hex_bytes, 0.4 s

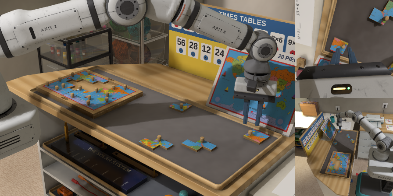R 296 603 1086, -1 100 0, -96 -1 28, 22. Base. Camera 667, 0 44 90, 100 0 0

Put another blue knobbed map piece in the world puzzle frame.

8027FB8497F78027E2CB9800800800
